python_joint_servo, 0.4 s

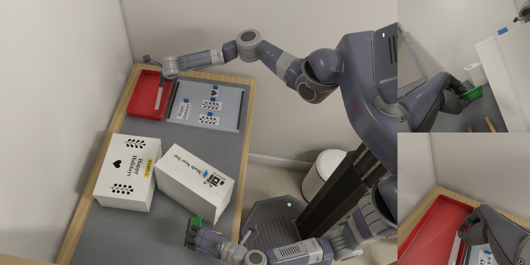R joints 60 78 -100 48 53 -69 123, 538 -617 97, 36 0 -93, -42 -89 -16, 0, tips 16 40 124, 17 52 125, 6 44 68, -10 42 61, -21 40 55. L joints -2 3 4 90 68 -45 -58, 526 55 94, 39 -53 -76, -71 35 -61, 1, tips 16 -39 124, 21 -54 126, 5 -55 125, -12 -54 121, -28 -51 109. Torso joints 675. Base. Camera 587 380 1209, -12 -53 -84, -98 21 1
right.servo_j([1.053, 1.354, -1.739, 0.844, 0.926, -1.212, 2.148])
right.gripper.move(0.000)
right.move_thumb(0.016, 0.040, 0.124)
right.move_index(0.017, 0.052, 0.125)
right.move_middle(0.006, 0.044, 0.068)
right.move_ring(-0.010, 0.042, 0.061)
right.move_little(-0.021, 0.040, 0.055)
left.servo_j([-0.039, 0.045, 0.068, 1.571, 1.181, -0.787, -1.011])
left.gripper.move(0.001)
left.move_thumb(0.016, -0.039, 0.124)
left.move_index(0.021, -0.054, 0.126)
left.move_middle(0.005, -0.055, 0.125)
left.move_ring(-0.012, -0.054, 0.121)
left.move_little(-0.028, -0.051, 0.109)
torso.move(0.675)
base.move(0.000, 0.000, 0.000)

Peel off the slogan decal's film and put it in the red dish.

right.servo_j([0.969, 1.257, -1.755, 0.626, 0.919, -1.090, 2.129])
right.move_thumb(0.016, 0.044, 0.123)
right.move_index(0.017, 0.048, 0.124)
right.move_ring(-0.010, 0.042, 0.060)
left.servo_j([-0.039, 0.043, 0.068, 1.569, 1.185, -0.786, -1.016])
left.gripper.move(0.000)
left.move_thumb(0.017, -0.054, 0.118)
left.move_index(0.020, -0.042, 0.121)
left.move_middle(0.005, -0.054, 0.124)
left.move_ring(-0.012, -0.053, 0.120)
left.move_little(-0.027, -0.051, 0.109)
torso.move(0.676)
